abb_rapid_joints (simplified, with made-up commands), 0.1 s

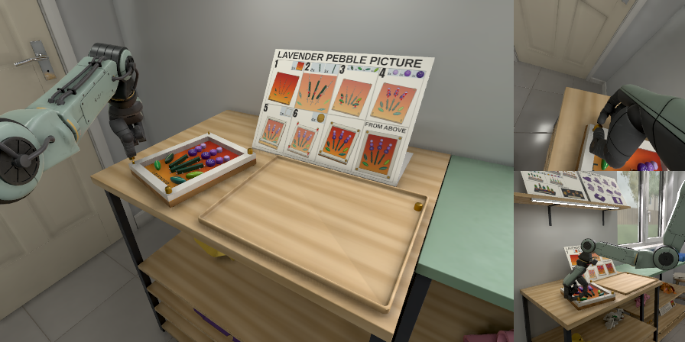R joints -19 12 92 12 -83 -30, 546 211 54, -14 -17 -97, 63 74 -22, 2, tips 22 40 128, 25 69 131, 8 53 78, -14 50 70. Torso joints 716. Base. Camera 50 -395 416, 77 37 -52, 40 -91 -6
MoveAbsJ [-18.7,11.7,92.1,12.1,-83.0,-30.5], v10, fine, tool0;
g_MoveTo 1.6;
Set_thumb [22.3,40.4,128.4];
Set_index [24.7,68.9,130.9];
Set_middle [8.5,53.3,78.1];
Set_ring [-13.5,49.8,69.6];
Set_torso [716.4];
Set_base [0.0,0.0,0.0];

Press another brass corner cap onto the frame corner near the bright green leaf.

MoveAbsJ [-18.4,11.6,91.8,12.5,-82.6,-30.7], v30, fine, tool0;
g_MoveTo 0.0;
Set_thumb [22.9,43.4,127.0];
Set_index [25.3,64.9,128.9];
Set_middle [8.5,53.4,78.0];
Set_ring [-13.5,49.8,69.5];
